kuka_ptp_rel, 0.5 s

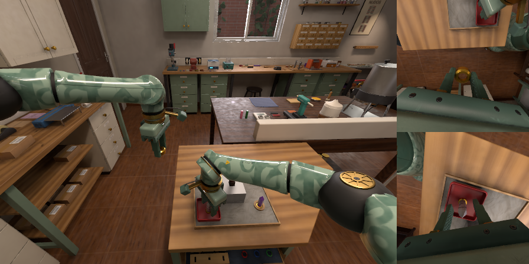R joints 87 -6 -107 66 -116 85 -89, 465 76 45, -1 0 -100, 67 74 0, 46. L joints 120 44 -119 93 135 -93 163, 515 268 227, -1 -1 -100, -100 -5 1, 35. Torso joints 346. Base. Camera 149 25 581, 80 23 -56, 28 -96 0

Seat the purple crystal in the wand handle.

R: PTP_REL {A1 5.22, A2 1.66, A3 1.64, A4 4.66, A5 1.93, A6 3.47, A7 0.32}
L: PTP_REL {A1 0.02, A2 -0.02, A3 0.00, A4 0.03, A5 0.00, A6 0.00, A7 0.05}
L: GRIP(0.0)
